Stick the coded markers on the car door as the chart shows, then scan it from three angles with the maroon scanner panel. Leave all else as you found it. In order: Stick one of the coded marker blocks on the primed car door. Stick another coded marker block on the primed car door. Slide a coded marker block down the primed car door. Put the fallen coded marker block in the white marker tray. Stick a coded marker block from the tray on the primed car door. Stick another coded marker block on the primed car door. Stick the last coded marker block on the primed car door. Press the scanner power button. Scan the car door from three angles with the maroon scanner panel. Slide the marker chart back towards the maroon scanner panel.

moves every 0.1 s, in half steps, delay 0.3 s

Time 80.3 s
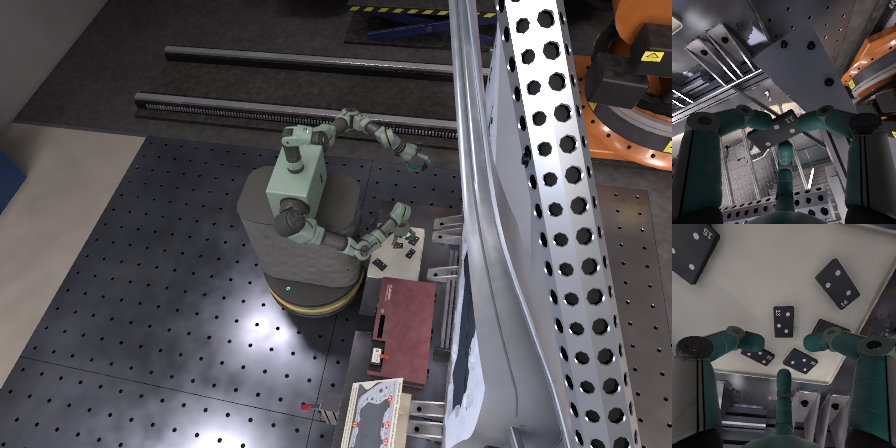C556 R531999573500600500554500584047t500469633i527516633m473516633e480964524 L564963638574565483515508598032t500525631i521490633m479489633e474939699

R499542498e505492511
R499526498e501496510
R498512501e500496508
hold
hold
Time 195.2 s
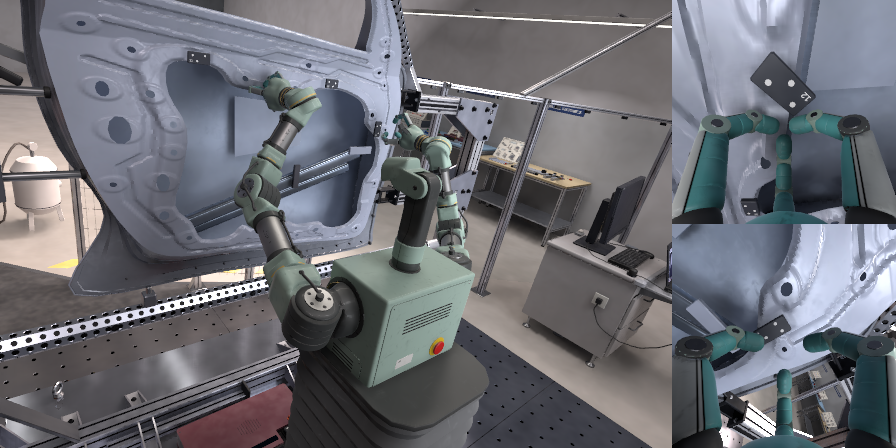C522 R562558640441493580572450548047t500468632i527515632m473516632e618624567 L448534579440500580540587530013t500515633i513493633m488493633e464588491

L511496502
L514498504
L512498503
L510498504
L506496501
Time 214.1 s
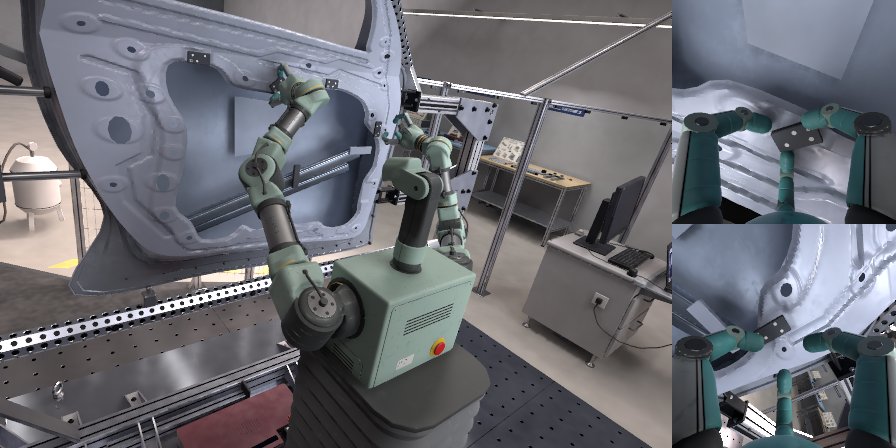C522 R562558640441492580572450548047t500468632i527515632m473516632e617624567 L463532588458505591438571467045t500529632i519489629m463483634e466574486

L492502505509502513500t500497499i505497504m525510490
L492502505503502511500t500502502i510494507m521508493
L493502503495502511500t500504503i510494506m518506494
L493504503492502514500t500506504i508495504m516504495
L492506502487502518500t500506504i505497502m515503496e501488494
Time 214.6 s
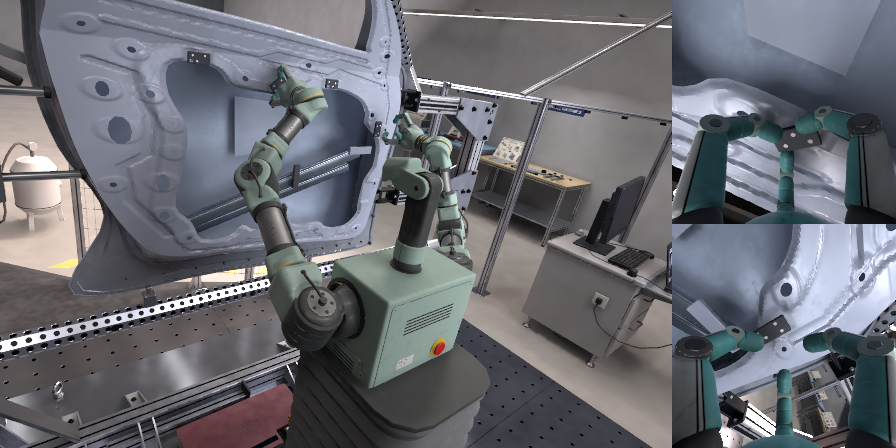C522 R562558640441493580572450548047t500468632i527515632m473516632e617624567 L462532589458497591435571473033t500522629i510494624m463483635e463578486

L491508504486502519500t500505504
L491508504486500519500t500503503i499501499m519503494
L490508505486500519500t500500502i495503497m524504492
L490508505485502521500t500499501i493504496m527506490
L490510505485502521500
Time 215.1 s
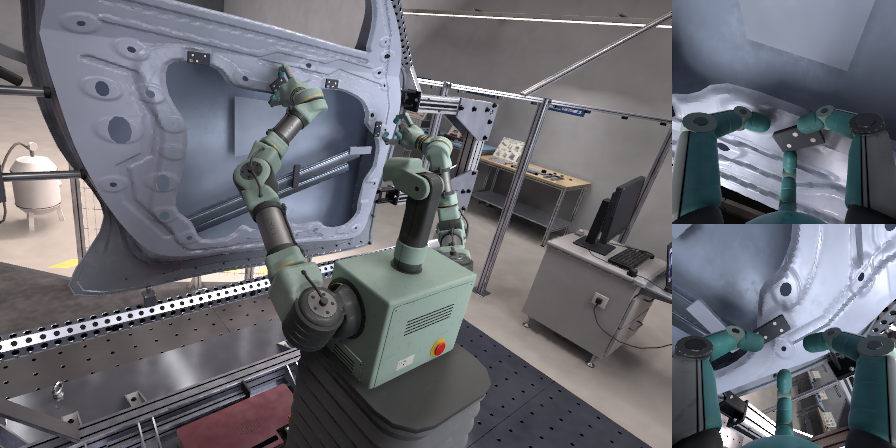C522 R562558640441492580572450548047t500468632i527515632m473516632e617624567 L463532589459497591430565470044t500524629i521488630m460487635e462577485

L490508505486502519500i498501499m528505491
Lt500502502i501499501m528503492
Lt500503502i503498502m528502493
Lt500504503m527501494
Li503498502m526500495
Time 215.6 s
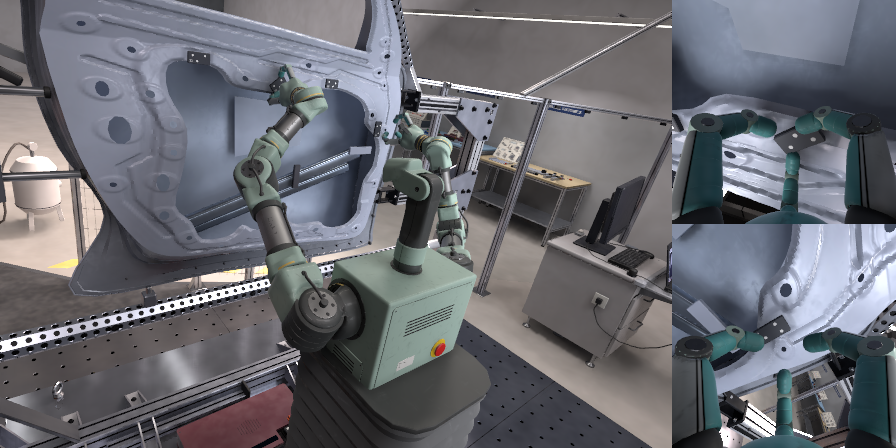C522 R562558640441492580572450548047t500468632i527515632m473516632e617624567 L463533589459500591423554465040t500522629i515491627m456488635e463576484

Lt500505503m525500495
L490506505495502504500i502499501m524501495
L491504506503502495500t500506503i503498502m522500496
L494502506512502481500t500508504i507496504m519498498
L495500504520502472500t500510504i509495504m515496499
L496496502522500469500t500509504m514497499
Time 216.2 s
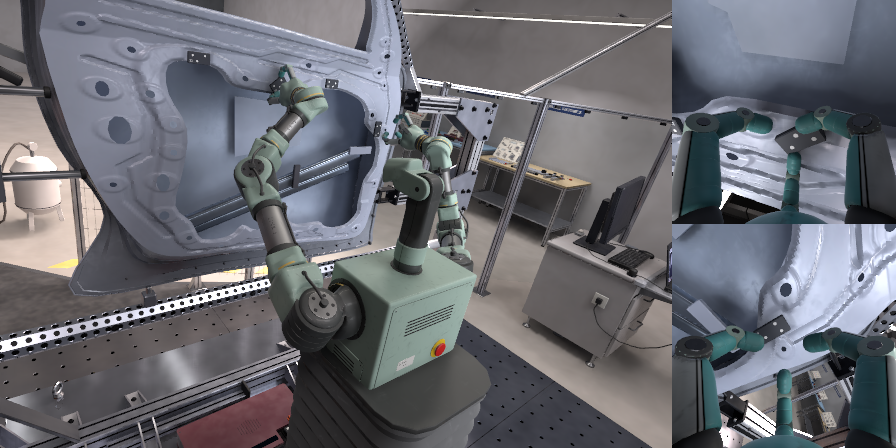C522 R562558640441492580572450548047t500468632i527515632m473516632e617624567 L463533589459500591422552465044t500522629i519489629m455489635e463575484

L497496493518502476500t500507503m513500498
L498496485510500485500m515500497
L493496477498490499500t500501502
L489494476489478510500m508501498
L483490475483470515500m502501500
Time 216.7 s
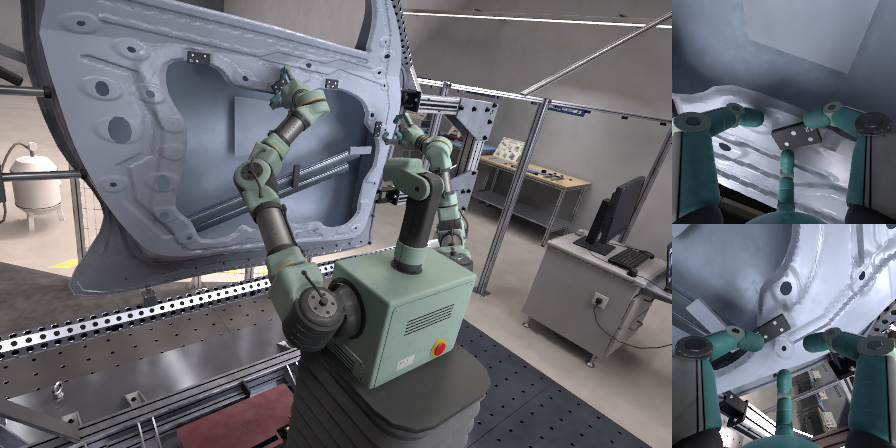C522 R562558640441493580572450548047t500468632i527515632m473516632e617624567 L464533589458496591433569472054t500532632i528484634m463483635e462578486

L477488476481466516500t500499500m498500501
L482490479486474510500
L486494484m498500500
hold
Lm499500500
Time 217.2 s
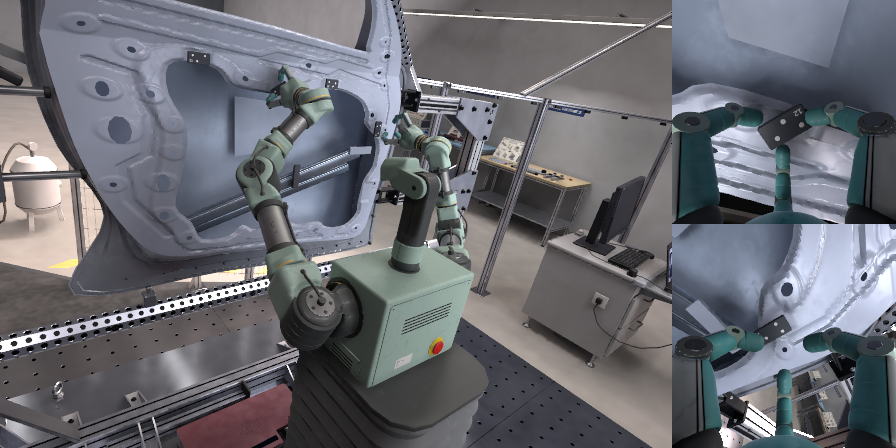C522 R562558641441493580572450548047t500468632i527515632m473516632e618624567 L460532585446499584435564459049t500534634i529483634m474483633e465575486

hold
hold
hold
hold
hold
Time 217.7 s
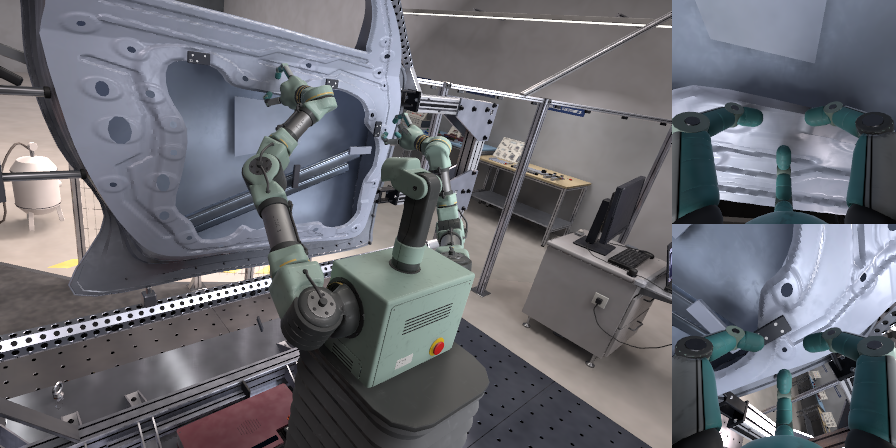C522 R561558640441493580572450548047t500468632i527515632m473516632e617624567 L458532584441501581437561453050t500533634i529483634m472483633e468574486

hold
hold
R489528469508498476500 L522500457t500499499i499501499m501501499e482502491
R479558442516496456500 L544508422t500498499i497502499m502502499e464508487
R472586421521496436500 L544528391499500494500t500497498i495503498m505503498
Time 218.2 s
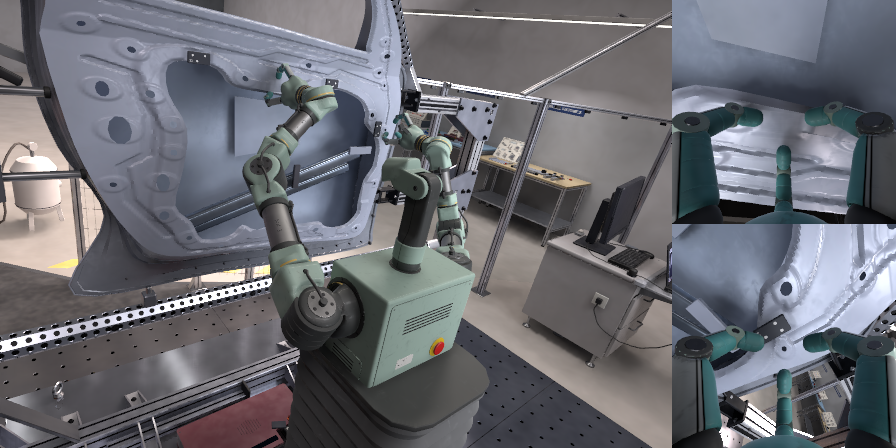C522 R562558640441493580572450548047t500468632i527515632m473516632e617624567 L459532584441501581437561453050t500533634i529483634m472483633e468574486

R469592414524496432500 L523554384499498490500t500499500i499501500m501501500
R464596421524494432500 L491578393498498485500t500501500i501499500m499499500
R459600430524490432500 L470594404499496483500t500501500
R454600438524488432500 L457604419497496482500
R453602443524486432500 L451610427496496483500e429584477
